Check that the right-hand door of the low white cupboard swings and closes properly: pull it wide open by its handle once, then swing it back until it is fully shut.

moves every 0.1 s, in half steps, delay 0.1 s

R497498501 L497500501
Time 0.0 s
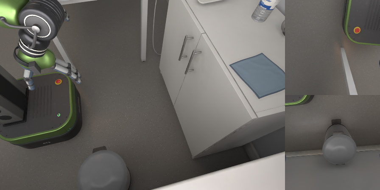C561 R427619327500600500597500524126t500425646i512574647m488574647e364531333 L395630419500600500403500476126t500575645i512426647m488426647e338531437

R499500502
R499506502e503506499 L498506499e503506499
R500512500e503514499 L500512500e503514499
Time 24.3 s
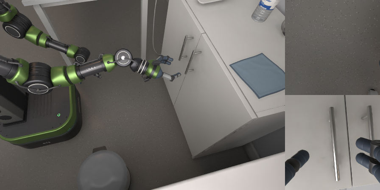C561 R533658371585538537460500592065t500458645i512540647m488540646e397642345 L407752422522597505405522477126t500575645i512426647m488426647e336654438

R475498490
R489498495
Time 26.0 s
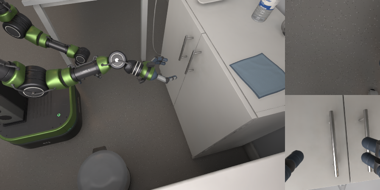C561 R529658370585538537460500592080t500451645i512547647m488548646e391645343 L407752422522597505405522477126t500575645i512426647m488426647e336654438

hold
hold
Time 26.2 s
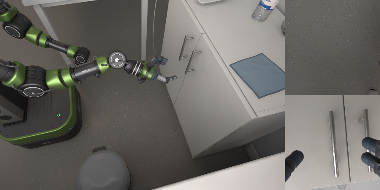C561 R529658370585538537460500592080t500451645i512547647m488548646e391645343 L407752422522597505405522477126t500575645i512426647m488426647e336654438

done
